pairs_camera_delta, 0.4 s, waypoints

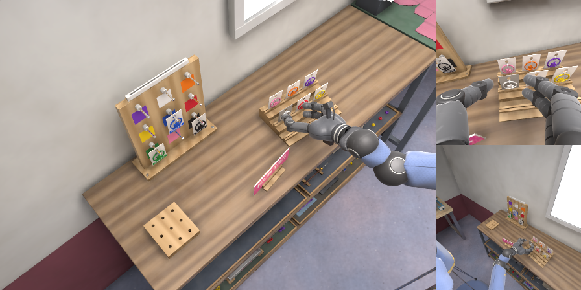R 252 -97 1183, -47 -36 81, 87 -32 36, 59, tips 0 -42 177, 15 40 178, -15 40 178. Base. Camera 1069, -5 -55 -83

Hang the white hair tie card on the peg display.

position x=-21 y=-9 z=+45 rotation rx=-0.5 ry=+0.3 rz=-0.1 grip=+1 thumb thumb_x=+0 thumb_y=-1 thumb_z=+0 index index_x=+0 index_y=+1 index_z=+0 middle middle_x=+0 middle_y=+0 middle_z=+0 | base forward=+0 left=+0 turn_left=+0.0
